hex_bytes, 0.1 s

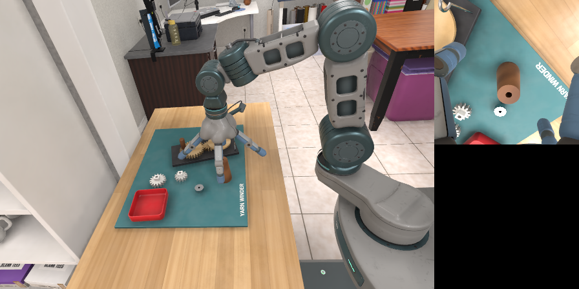R -39 513 574, -1 100 0, -5 0 -100, 148, tips 0 -83 158, 123 0 139, 0 84 158, -124 0 138. Base. Camera 607, -7 62 78, 99 10 0

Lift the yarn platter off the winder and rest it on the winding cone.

7F276A71F80080080030180083E8008008008008007BD808800800800800800800
